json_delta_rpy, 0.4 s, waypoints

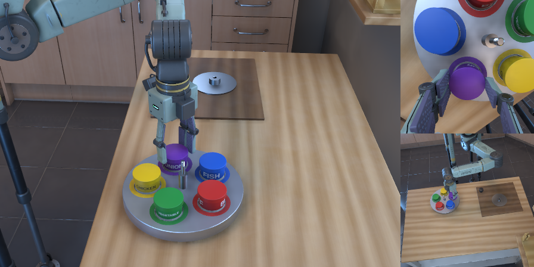R 562 -270 69, 0 0 -100, -85 -53 0, 54. Camera 478 -1016 659, 15 79 -59, 98 -17 1

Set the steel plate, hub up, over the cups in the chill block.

{"arm": {"position": {"x": -0.1, "y": 1.0, "z": 1.6}, "rotation": {"roll": 0.2, "pitch": 0.1, "yaw": 0.1}, "grip": 0.58}}
